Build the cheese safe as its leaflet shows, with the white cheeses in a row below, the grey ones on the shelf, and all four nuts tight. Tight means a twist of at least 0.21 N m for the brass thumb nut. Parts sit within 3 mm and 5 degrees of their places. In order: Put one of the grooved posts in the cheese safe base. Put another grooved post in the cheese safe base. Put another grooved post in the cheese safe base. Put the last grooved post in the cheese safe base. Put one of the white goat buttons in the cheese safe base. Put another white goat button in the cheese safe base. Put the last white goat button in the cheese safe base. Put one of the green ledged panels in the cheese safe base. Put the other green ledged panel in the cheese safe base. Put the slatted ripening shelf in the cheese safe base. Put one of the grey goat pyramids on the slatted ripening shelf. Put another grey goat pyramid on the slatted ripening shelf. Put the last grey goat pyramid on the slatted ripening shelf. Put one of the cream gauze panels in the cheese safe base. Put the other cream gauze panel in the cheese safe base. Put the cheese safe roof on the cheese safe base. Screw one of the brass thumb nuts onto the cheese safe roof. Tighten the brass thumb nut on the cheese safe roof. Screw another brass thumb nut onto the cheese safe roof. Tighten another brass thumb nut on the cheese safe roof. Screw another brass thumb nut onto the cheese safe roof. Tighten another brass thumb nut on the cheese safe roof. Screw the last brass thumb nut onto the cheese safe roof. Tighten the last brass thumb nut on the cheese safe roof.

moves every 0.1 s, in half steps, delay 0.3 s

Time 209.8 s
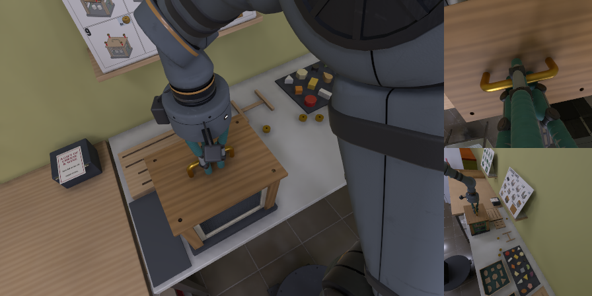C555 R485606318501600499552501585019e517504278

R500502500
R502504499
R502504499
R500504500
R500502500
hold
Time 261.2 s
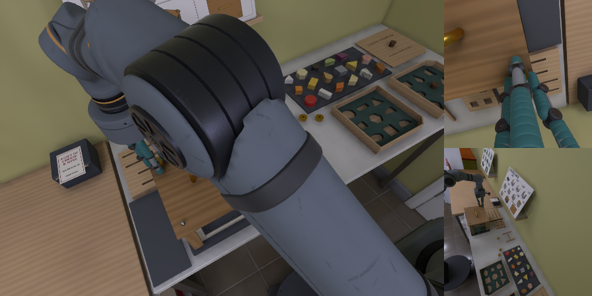C555 R452613323500600500436500423026e494529284

hold
R498500501500498500514
R498500501500498500508
hold
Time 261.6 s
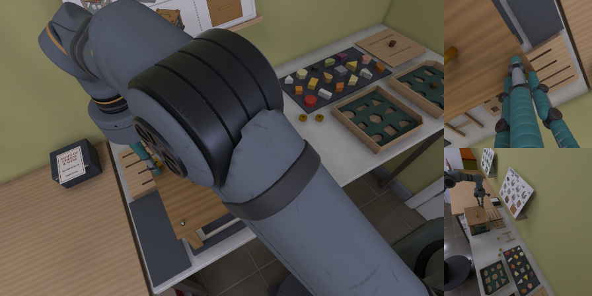C555 R452613323500600500423500437026e494531283

hold
R500500500500492500500
R500500500500454500500
R500500500500410500500
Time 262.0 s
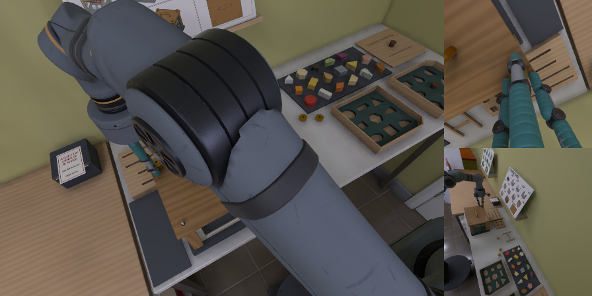C555 R451613323500600500423500436034e494531283

R500500500500388500500
R500500500498386501500
R500500500498384501500
R500500500500384500500
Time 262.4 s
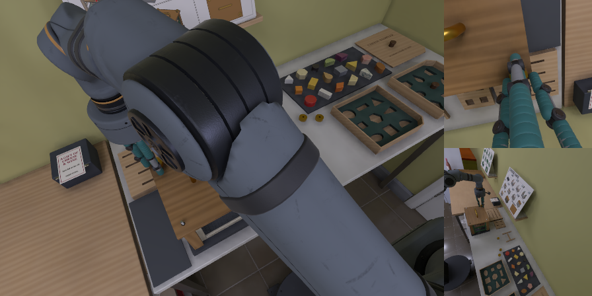C555 R451613323500600500458500409034e494529283

R500500500500384500500
R500500500498386501500
R500500500498386501500e502494503
R500500500498384501500
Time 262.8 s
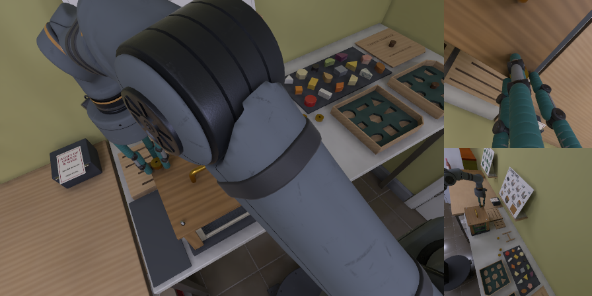C555 R451613323500600500542500409034e494526285

R502500499500384500500
R501500502500384500500
R501500502498386501500
R500500500497386499500
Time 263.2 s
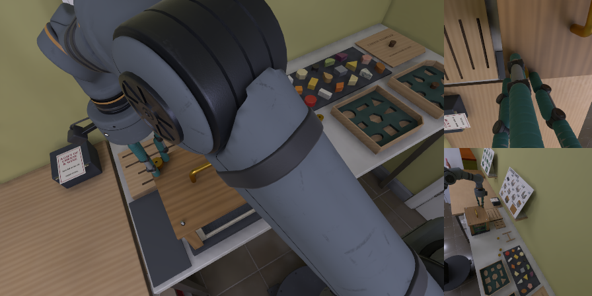C555 R451613323500600500596500473034e494524286

R500500500498388501500
R500500500498396501500
R502500499500434500500
R500500500500476500500
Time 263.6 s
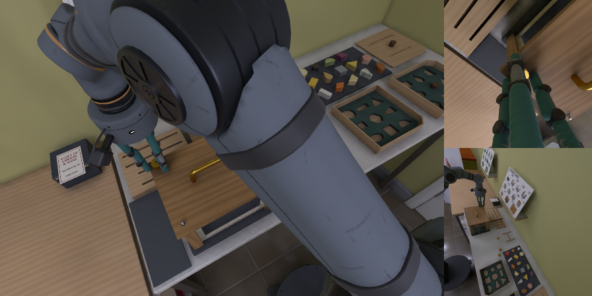C555 R451613323500600500584500555034e495521287

hold
hold
R500500500500508500466
R500500500500516500500
